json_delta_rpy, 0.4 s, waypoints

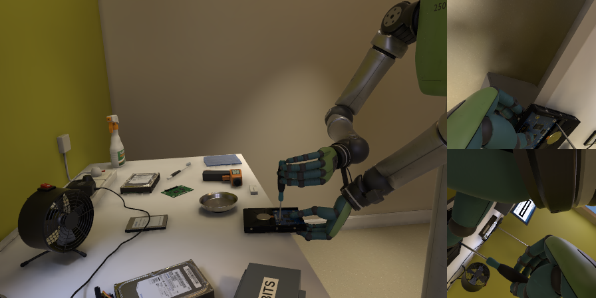R 569 -6 137, 95 -31 -9, 31 95 1, 13, tips 14 30 126, 21 58 124, 4 58 124, -12 66 122, -27 70 109. L 527 -25 4, 84 -54 -6, -5 -18 98, 10, tips 16 -31 126, 22 -58 125, 4 -54 121, -12 -53 120, -28 -62 109. Camera 878 607 373, -25 -94 -24, -96 27 -4

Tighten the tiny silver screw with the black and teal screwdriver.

{"right": {"position": {"x": 2.5, "y": -2.7, "z": 3.9}, "rotation": {"roll": 0.0, "pitch": 0.1, "yaw": 11.5}, "grip": 0.00, "thumb": {"thumb_x": 3.0, "thumb_y": 28.4, "thumb_z": -10.2}, "index": {"index_x": -0.9, "index_y": -12.6, "index_z": -4.9}, "middle": {"middle_x": 1.0, "middle_y": -11.5, "middle_z": -5.5}, "ring": {"ring_x": 0.0, "ring_y": -0.4, "ring_z": 0.8}, "little": {"little_x": 0.1, "little_y": 0.0, "little_z": 0.0}}, "left": {"position": {"x": -0.3, "y": 0.3, "z": -2.1}, "rotation": {"roll": 0.1, "pitch": 0.2, "yaw": 0.0}, "grip": 0.00, "thumb": {"thumb_x": 0.9, "thumb_y": -24.1, "thumb_z": -8.0}, "index": {"index_x": -1.0, "index_y": 6.0, "index_z": -2.0}, "middle": {"middle_x": 1.1, "middle_y": 6.0, "middle_z": -3.3}, "ring": {"ring_x": 1.0, "ring_y": 1.0, "ring_z": 0.0}, "little": {"little_x": 0.3, "little_y": -0.5, "little_z": 0.0}}}
